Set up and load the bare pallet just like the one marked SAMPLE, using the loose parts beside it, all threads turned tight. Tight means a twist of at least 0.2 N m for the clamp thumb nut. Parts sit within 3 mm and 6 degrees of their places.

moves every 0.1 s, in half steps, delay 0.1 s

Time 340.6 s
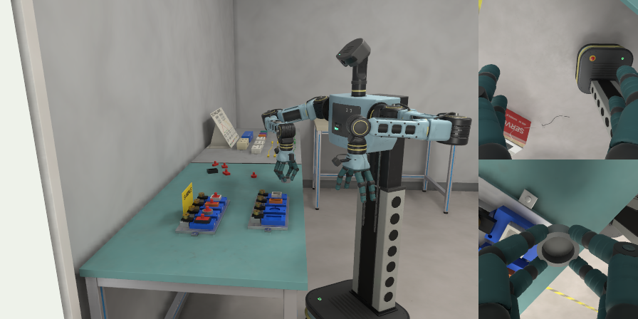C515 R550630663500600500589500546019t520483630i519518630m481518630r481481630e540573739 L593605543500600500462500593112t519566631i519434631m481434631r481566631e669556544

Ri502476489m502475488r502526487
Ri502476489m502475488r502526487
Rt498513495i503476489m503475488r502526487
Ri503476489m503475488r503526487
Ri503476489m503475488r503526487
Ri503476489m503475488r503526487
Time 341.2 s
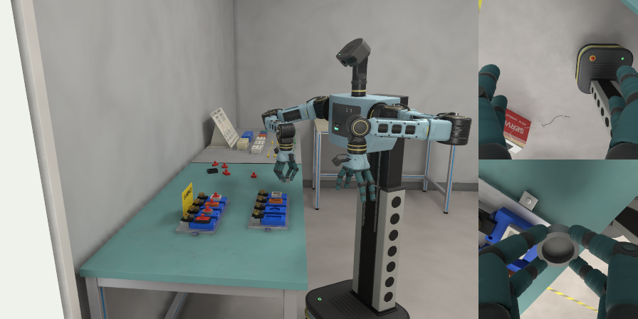C515 R550630664500600500589500546019t519483630i519518630m481518630r481481630e540573739 L593605543500600500462500593112t519566631i519434631m481434631r481566631e669556544

Ri503476489m503475488r503526487 B503499504
Ri503476489m503475488r503526487 B513496516
Ri503476489m503475488r503526487 B526492532
Ri503476489m503475488r503526487 B538490546
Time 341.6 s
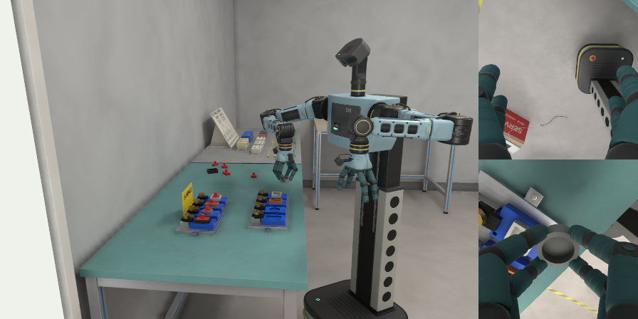C515 R546629659499600500586501551019t519483630i519518630m481518630r481481630e531573734 L595605541500600500458500591112t519566631i519434631m481434631r481566631e669556545

Ri503476489m503475488r503526487 B545488554
Ri503476489m503475488r503526487 B546488555
Ri503476489m503475488r503526487 B542489551
Ri503476489m503475488r503526487 B534491541
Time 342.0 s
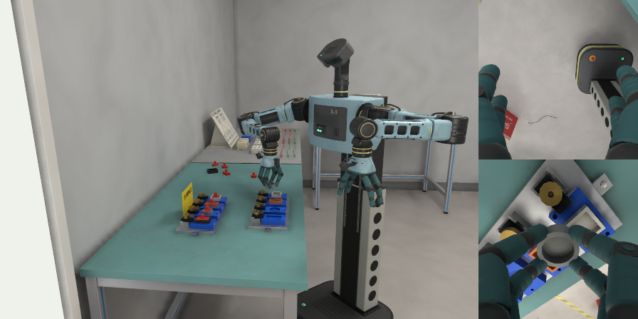C515 R527630639500600500577500564019t519483630i519518630m481518630r481481630e503573712 L594606531501600500444500583112t519566631i519434631m481434631r481566631e670556548

Ri503476489m503475488r503526487 B521494527
Ri503476489m503475488r503526487 B508497511
Ri503476489m503475488r503526487
Ri503476489m503475488r503526487
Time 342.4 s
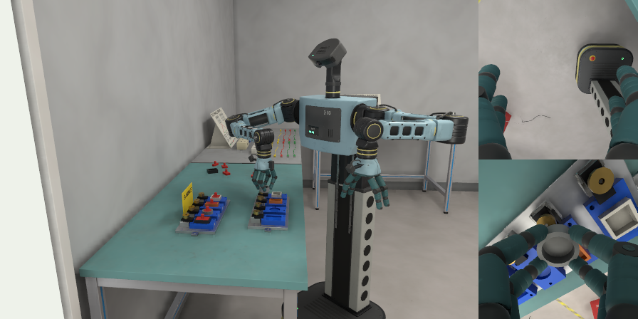C515 R524630633500600500574500568019t519483630i519518630m481518630r481481630e495573704 L596606528500600500440500580112t519566631i519434631m481434631r481566631e671556550

Ri503476489m503475488r503526487
Ri503476489m503475488r503526487
Ri503476489m503475488r503526486
Ri503476489m503475488r503526486
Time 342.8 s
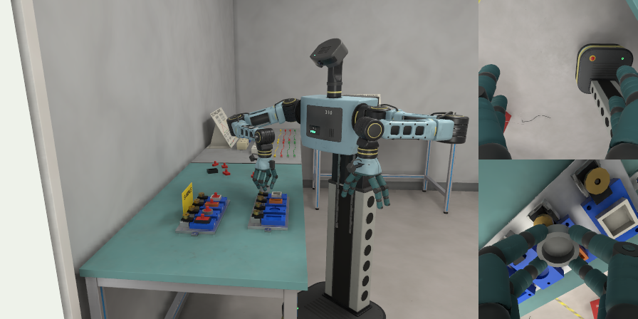C515 R524630634500600500574500568019t519483630i519518630m481518630r481481630e495573705 L596606528500600500440500580112t519566631i519434631m481434631r481566631e670556549

Ri503476489m503475488r503526487
Ri503476489m503475488r503526487
Ri503476489m503475488r503526487
Ri504476489m503475488r503526487
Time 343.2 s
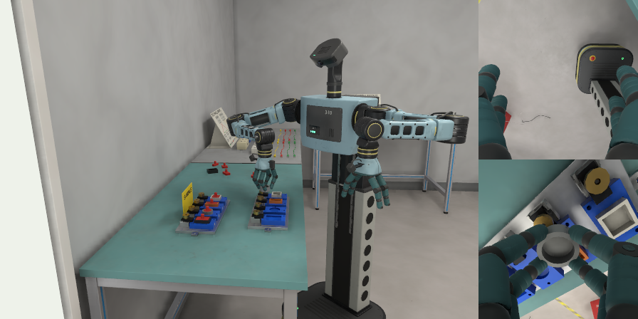C515 R524630634500600500574500568019t519483630i519518630m481518630r481481630e495573705 L597605529500600500440500580112t519566631i519434631m481434631r481566631e670556549

Ri504476489m504475488r503526487
Ri504476489m504475488r504526487
Ri504476489m504475488r504526487
R502496498500496500500i504476489m504475488r504526487
R506492491500490500500i504476489m504475488r504526487
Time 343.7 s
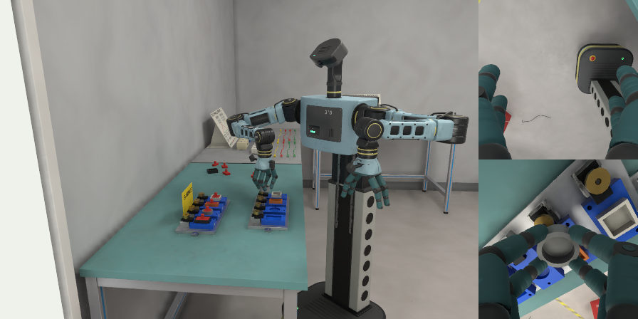C515 R524630634500600500574500568019t519483630i519518630m481518630r481481630e495573705 L596605529500600500440500580112t519566631i519434631m481434631r481566631e670556549

R511488474500478500500i504476489m504475488r504526487
R516484456500462500500i504476489m504475488r504526487
R524494435500446500500i504476489m504475488r504526487
R530510416498430500500i504476489m504475488r504526487
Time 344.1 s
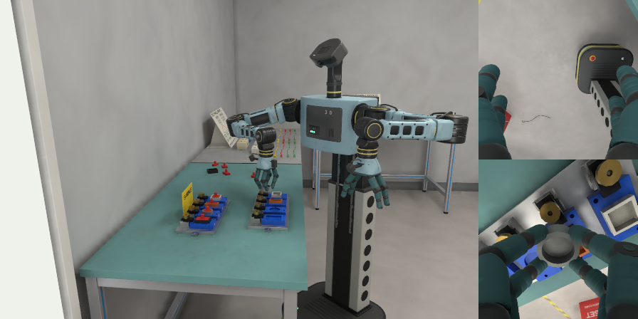C515 R526628627500600501560500580019t519483630i519518630m481518630r481481630e495573697 L596605529500600500440500580112t519566631i519434631m481434631r481566631e670556549

R532532412498426500500i504476489m504475488r504526487
R532554416498430500500i504476489m504475488r504526487
R526562434498442500500i504476489m504475488r504526487
R519556453498458500500i504476489m504475488r504526487
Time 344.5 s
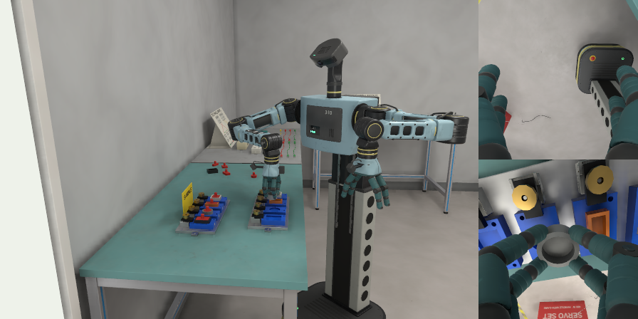C515 R531635614500600501526499597019t519483630i519518630m481518630r481481630e498576683 L596606528500600500440500580112t519566631i519434631m481434631r481566631e670556549

R511538472498474502500i504476489m504475488r504526487
R506520487498486502500i504476489m504475488r504526487
R503508496i504476489m504475488r504526487
Ri504476489m504475488r504526487
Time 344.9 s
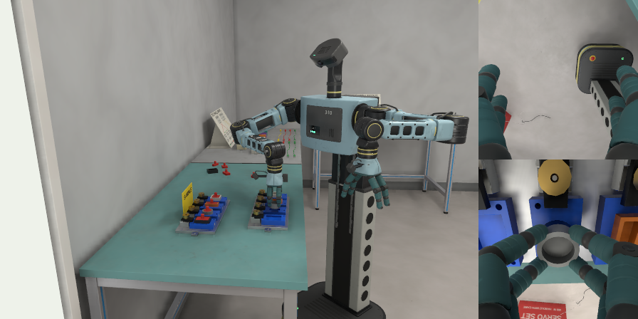C515 R532640610500600501514499599019t519483630i519518630m481518630r481481630e500578679 L596605528500600500440500580112t519566631i519434631m481434631r481566631e670556549

R500500502498500500500i504476489m504475488r504526487
Ri504476489m504475488r504526487
Ri504476489m504475488r504526487
R502502502i504476489m504475488r504526487
R502508502i504476489m504475488r504526487
R499512504498500502500i504476489m504475488r504526487
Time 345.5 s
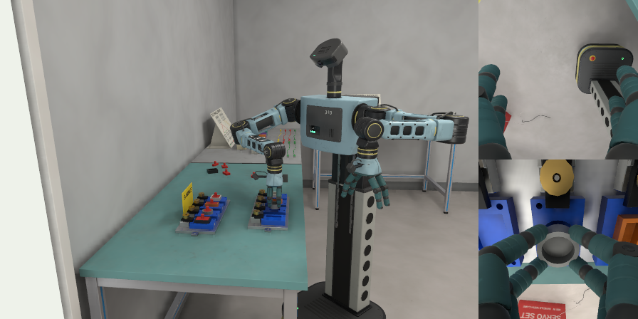C515 R532640610500600500514500599019t519483630i519518630m481518630r481481630e500578679 L596605528500600500440500580112t519566631i519434631m481434631r481566631e670556549

R499512504i505476489m504475488r504526487
R499514504i505476489m505475488r504526487
R501516504500500500500i505476489m505475488r505526487
R502514502i505476489m505475488r505526487
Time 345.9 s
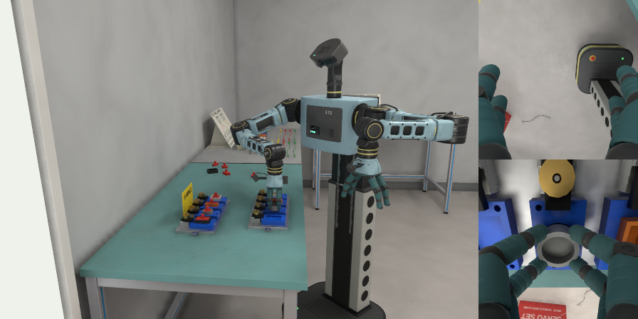C515 R532642610499600499514501599019t519483630i519518630m481518630r481481630e500579679 L596605528500600500440500580112t519566631i519434631m481434631r481566631e670556549

R502508502i505476489m505475488r505526487
Ri505476489m505475488r505526487
Ri505476489m505475488r505526487
Ri505476489m505475488r505526487
Ri505476489m505475488r505526487
Ri503477489m503476488r503525487
Rt499506498i502489496m502488495r502513495
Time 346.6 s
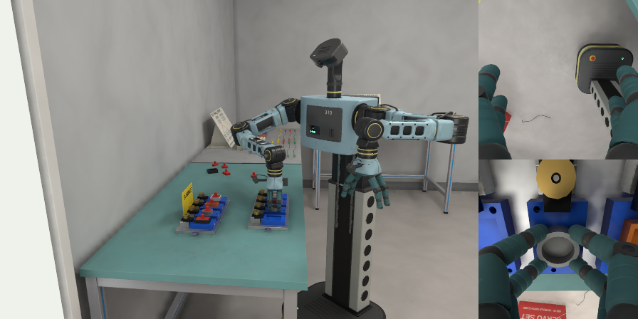C515 R532644610500600500514500599019t519483630i519518630m481518630r481481630e501579679 L596605528500600500440500580112t519566631i519434631m481434631r481566631e670556549

Rt500499500i500501500m500501500r500499500
Rt500498500i500502500m500502500r500498500
Rt500496500i500504500m500504500r500496500
Rt499494500i500505500m500506500r500494500
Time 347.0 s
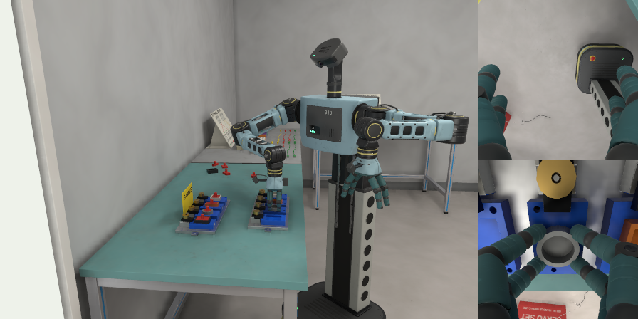C515 R532644610500600500514501599025t520480630i519521630m481521630r481478630e501579679 L596605528500600500440500580112t519566631i519434631m481434631r481566631e670556549

Rt499493501i500506501m500507501r500494501
Rt499493501i500507501m500507501r500494501
Rt499496501i500506501m500506501r500494501
Ri500505501m500505501
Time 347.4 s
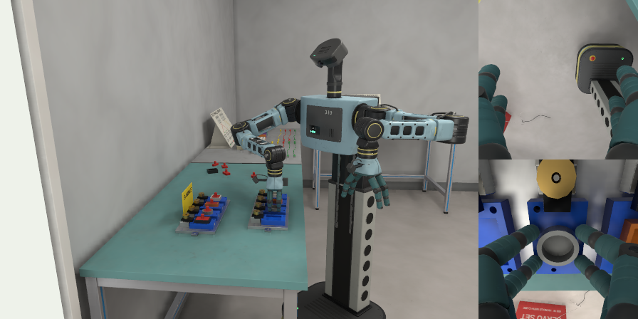C515 R532644610500600500514501599038t519472631i519526631m481527631r481473631e501579679 L597605528500600500440500580112t519566631i519434631m481434631r481566631e670556549

Rt500501500i500504501m500501501r500498501
Rm500498500r500502500
Rr500503500
hold
hold
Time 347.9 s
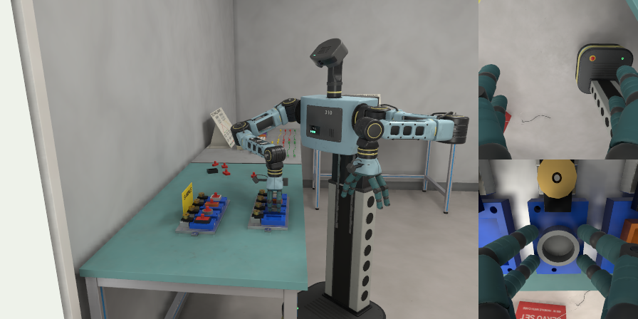C515 R532644610499600500514500599038t519473631i519527631m481528631r481472631e501579679 L597605528500600500440500580112t519566631i519434631m481434631r481566631e670556549

Ri500500501
Ri500499500m500499500r500501500
R499492504t500501500i500498500
R499480506t500499500i500500499m500501500r500499500
R493456517500506500500t500494500i500505500m500506500r500494500
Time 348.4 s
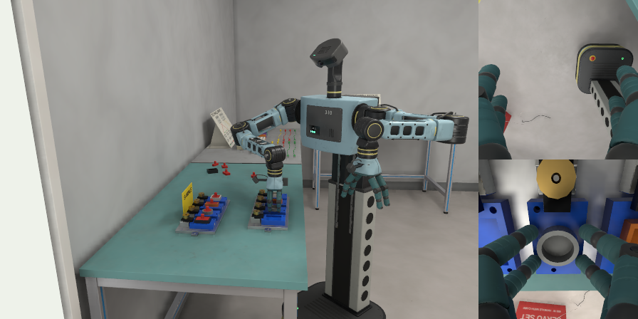C515 R532643610500600500514500599039t519473631i519528632m481527631r481473631e501579679 L596605528500600500440500580112t519566631i519434631m481434631r481566631e670556549

R485432536500516500500
R472426564500528500500i500504500
R460436594500542500500
R449458621500554500500
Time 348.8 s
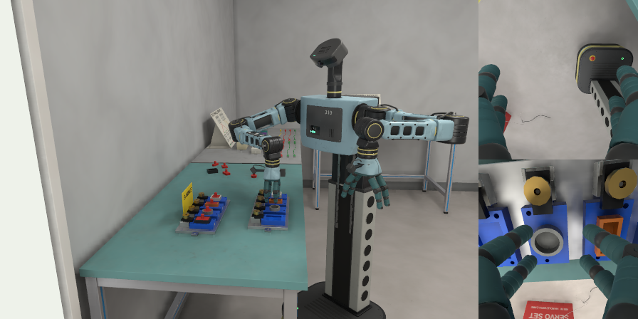C515 R529632618499600499527501596049t519467631i519533631m481532631r481467631e497575688 L597606528500600500440500580112t519566631i519434631m481434631r481566631e670556549

R440478637502562500500
R437490645502566498500e501476659
R436496649502566498500e516468666
R436498651502568498500
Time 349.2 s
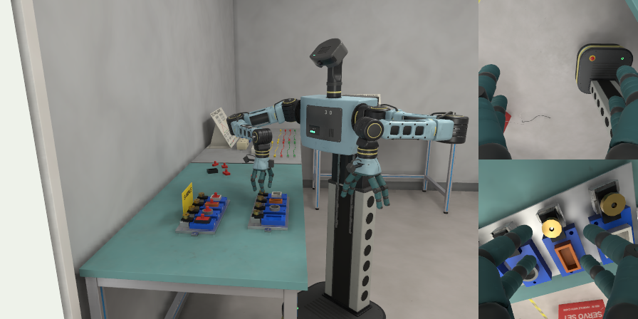C515 R520630637499600499554502584050t519467631i519533631m481533631r481467631e495573706 L596605529500600500440500580112t519566631i519434631m481434631r481566631e670556549

R436500651502568498500
R436500651502568498500
R436500651502568500500
R436500651502568500500
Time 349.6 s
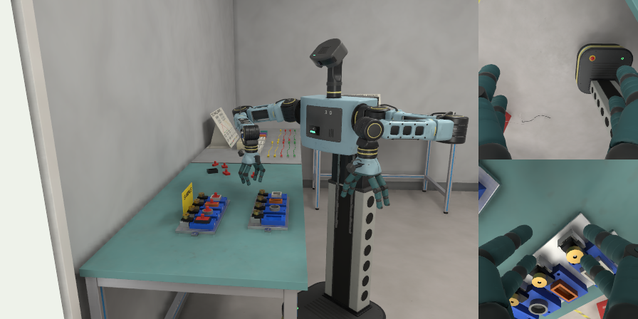C515 R509630660500600499581501558050t519467631i519533631m481533631r481467631e502566733 L596605529500600500440500580112t519566631i519434631m481434631r481566631e670556549

R436500651502568500500
R436500651502568500500
R436500651502568500500
R436502651502568500500
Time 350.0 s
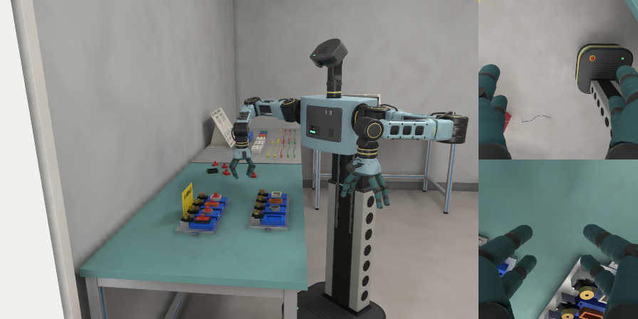C515 R497630687500600499598500520050t519467631i519533631m481533631r481467631e521555757 L596605529500600500440500580112t519566631i519434631m481434631r481566631e670556549

R436504649502568500500e588464551
R436508649502568500500
R436510649500568500500
R436514651500568500500
